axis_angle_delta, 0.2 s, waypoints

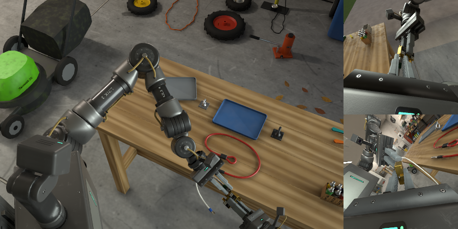R 563 6 968, -42 91 -1, 70 32 -64, 16. L 554 45 993, 54 -65 -53, -84 -38 -38, 11. Camera 249 -362 2046, 17 58 -80, 96 -29 -1

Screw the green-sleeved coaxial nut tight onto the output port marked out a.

right position: 0.0 0.0 0.1; rotation: 0.71 0.69 0.13 0.4; gripper: 0.0
left position: 0.1 -0.1 -0.1; rotation: -0.61 0.76 0.20 0.4; gripper: 0.8
